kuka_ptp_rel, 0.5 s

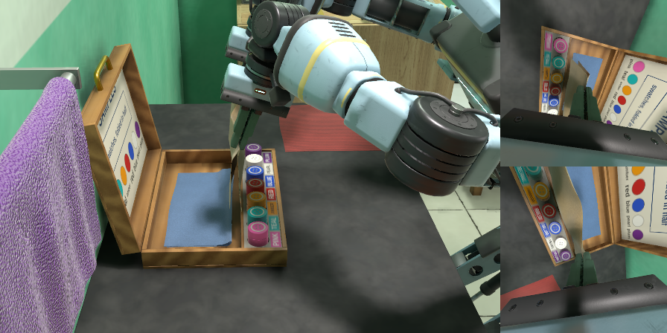R joints 141 16 -87 80 87 -92 -26, 616 -58 208, 32 0 -95, 95 -1 32, 2. L joints 140 26 -86 85 -92 92 -31, 620 122 206, 32 0 -95, 95 1 32, 2. Torso joints 292. Base. Camera 623 975 680, -2 -85 -53, -100 2 0

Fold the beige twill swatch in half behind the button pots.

R: PTP_REL {A1 -2.44, A2 -5.45, A3 -1.12, A4 -13.66, A5 -6.83, A6 6.02, A7 -8.01}
R: GRIP(0.0)
L: PTP_REL {A1 -2.34, A2 -3.95, A3 -1.27, A4 -11.68, A5 -6.32, A6 -6.81, A7 -7.42}
L: GRIP(5.7)
